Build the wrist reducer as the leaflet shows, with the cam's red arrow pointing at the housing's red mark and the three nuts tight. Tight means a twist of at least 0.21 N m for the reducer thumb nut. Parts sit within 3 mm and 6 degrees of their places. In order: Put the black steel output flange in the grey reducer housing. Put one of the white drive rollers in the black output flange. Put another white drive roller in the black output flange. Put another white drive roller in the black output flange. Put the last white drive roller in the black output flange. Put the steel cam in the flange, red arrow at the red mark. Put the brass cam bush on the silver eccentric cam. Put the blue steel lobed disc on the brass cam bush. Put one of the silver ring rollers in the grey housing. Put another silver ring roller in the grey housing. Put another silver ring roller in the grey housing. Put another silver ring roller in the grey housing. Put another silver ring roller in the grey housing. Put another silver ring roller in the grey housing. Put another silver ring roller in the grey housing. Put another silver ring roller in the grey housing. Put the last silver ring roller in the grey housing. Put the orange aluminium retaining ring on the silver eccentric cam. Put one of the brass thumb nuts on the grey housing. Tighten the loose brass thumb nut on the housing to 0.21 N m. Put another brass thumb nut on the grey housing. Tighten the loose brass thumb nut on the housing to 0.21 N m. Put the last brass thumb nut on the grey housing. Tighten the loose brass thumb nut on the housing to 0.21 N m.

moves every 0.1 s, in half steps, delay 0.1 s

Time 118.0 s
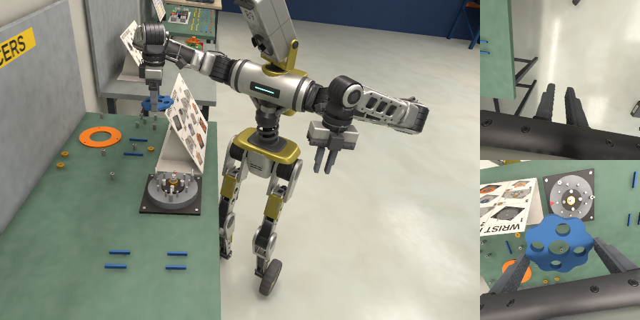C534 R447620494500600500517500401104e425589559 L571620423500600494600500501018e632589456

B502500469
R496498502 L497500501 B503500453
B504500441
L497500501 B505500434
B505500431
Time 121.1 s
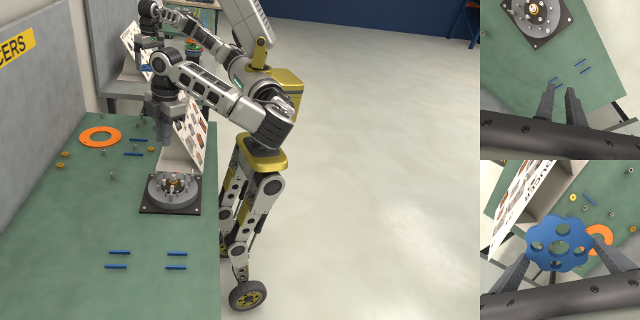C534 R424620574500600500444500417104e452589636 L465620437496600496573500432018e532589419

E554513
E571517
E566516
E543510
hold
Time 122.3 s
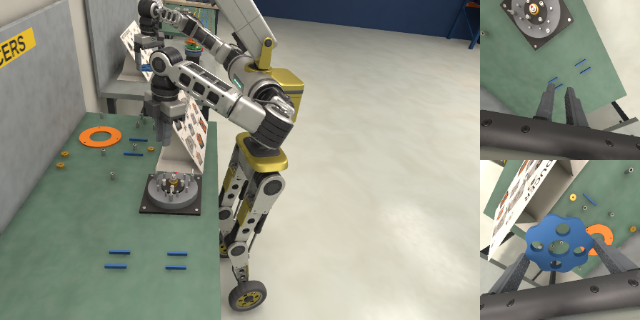C534 R424620574500600500444500417104e452589636 L465620437496600496573500431018e532589419

L511500443497524504500
L512500437495528505500
L511500445495524505500
L509500457497518504500
L504500474498510502500
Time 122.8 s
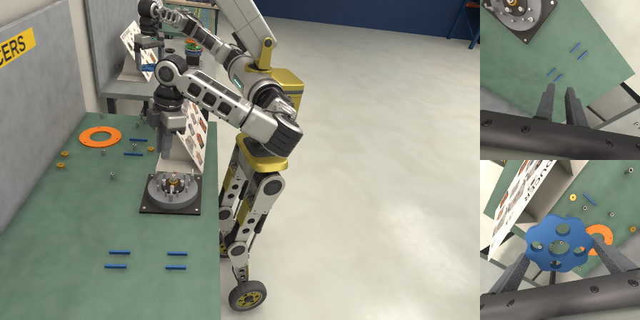C534 R424620574500600500444500417104e452589636 L468620422490599494556500417018e539593417

hold
hold
L500500502500500500500
R501500494
R497510471500504500500
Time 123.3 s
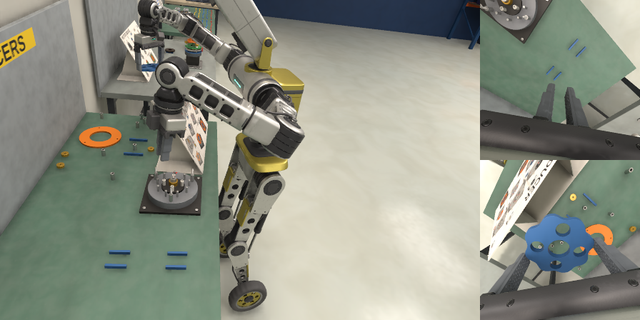C534 R424620574500600500444500417104e452589636 L468620420490599493554500416018e540594417

R491522446502506502500
R486532423502508502500
R487538409502510502500
R487540405502512502500
R485540404502512502500
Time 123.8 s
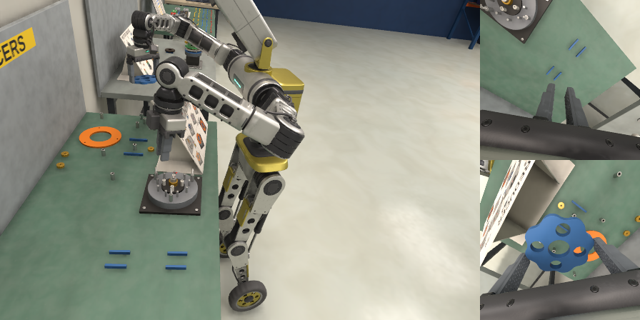C534 R421628556498600502438500421104e445589624 L468620420490599493554500416018e540594417

R485540404502510502500e474498413
R485540404501510504500
R485538404501512504500
R485540404502512502500
R485540404502512502500
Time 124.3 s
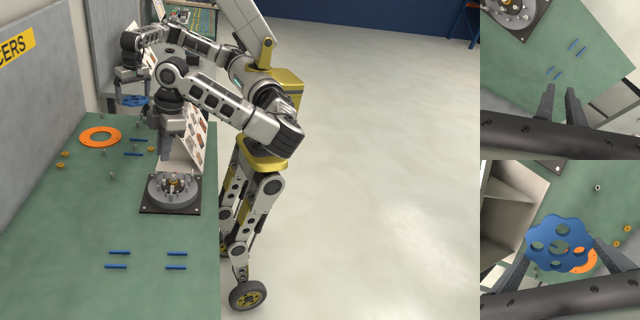C534 R417640531497600504430501428104e438590600 L468620420490599493554500416018e540594417

R491542405501510504500
R505542408501512504500
R523544413501512504500 L502500500
R545544422501512504500
R563544435504512503500
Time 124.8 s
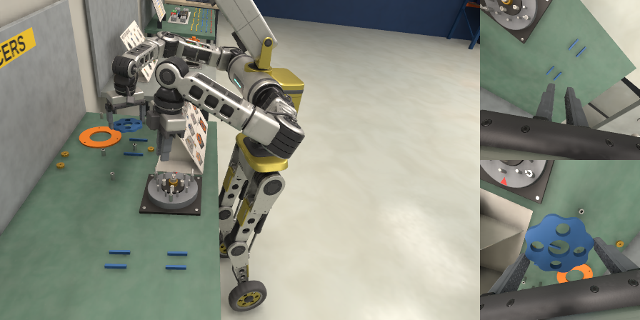C534 R419652506495600507423500436104e440596574 L468620420490599493554500416018e540594417

R578540448504512503500
R586538457502512502500
R591536462502512502500
R591536462502512500500
R591538462502510500500
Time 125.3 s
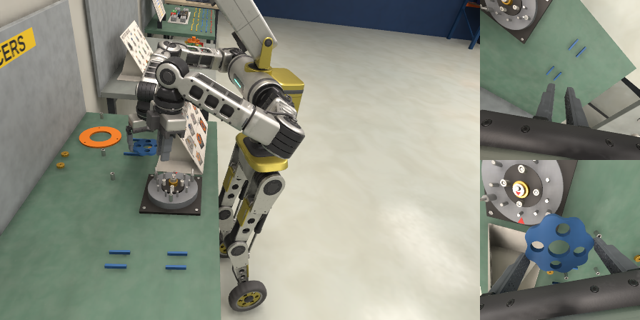C534 R441664493493599510416500446104e444600560 L468620420490599493554500416018e540594417

R589538464504510501500
R582540467504510501500
R570544469502510502500e534516453
R544548481
R519546493
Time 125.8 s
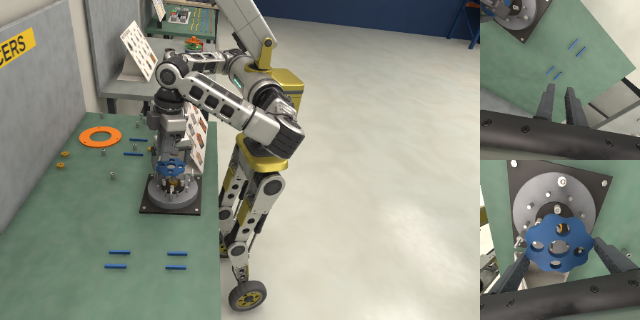C534 R462676484493599514411500454104e452605547 L468620420490599493554500416018e540594417

R504528499
R500508500
hold
hold
R498510500
R498524498
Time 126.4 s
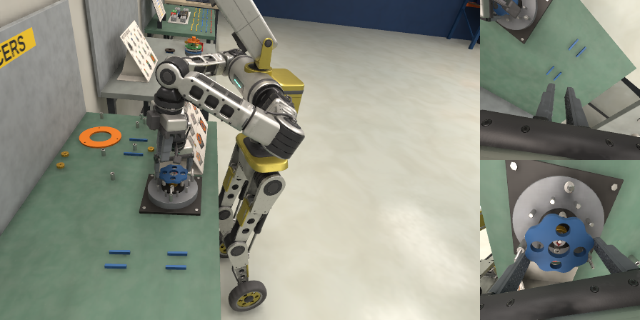C534 R463681484493599513411500454104e454609545 L468620420490599493554500416018e540594417

R500524498
R500514498
R500508500
R500506500
R500506500
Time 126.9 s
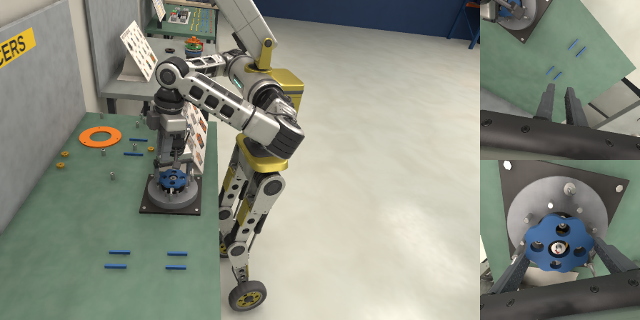C534 R463687484493599513411500454104e455612544 L468620420490599493554500416018e540594417

R500506500
hold
hold
hold
R502500500
hold
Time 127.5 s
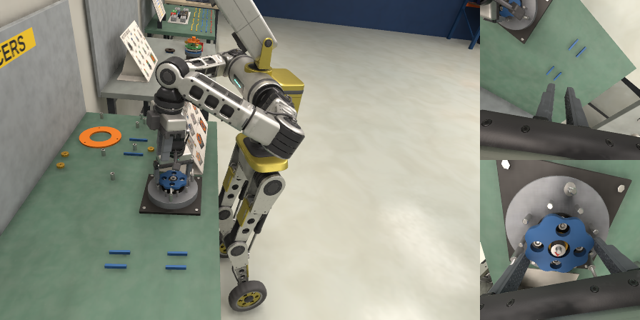C534 R463688484493599513411500454104e455613544 L468620420490599493554500416018e540594417

R504500501
hold
hold
R500498500
hold
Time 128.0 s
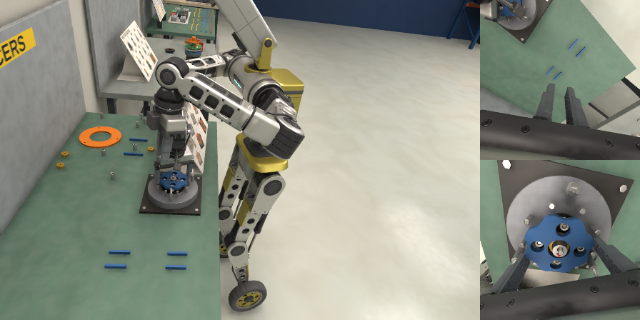C534 R464688484493599513411500454104e455613544 L468620420490599493554500416018e540594417

hold
R498506500
R498514500
R498516500
R498512498
R500506498
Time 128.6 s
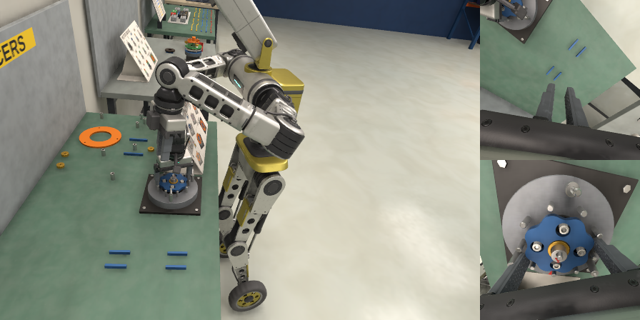C534 R463691484493599513411500454104e455614544 L468620420490599493554500416018e540594417

R500500500
hold
hold
R500500500500500500510
R500500500500500500504
hold
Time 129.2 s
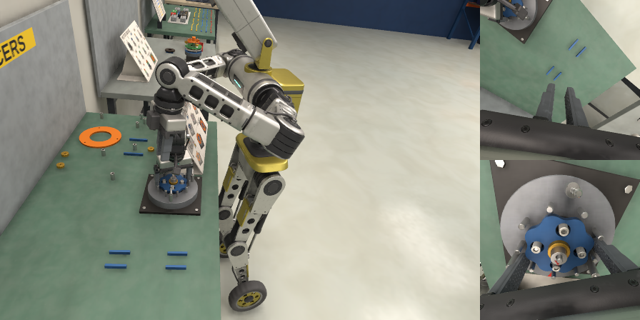C534 R463692484493599513411500454108e455615544 L468620420490599493554500416018e540594417

hold
R500496500
R500472500
R498446502
R480434509500498500500
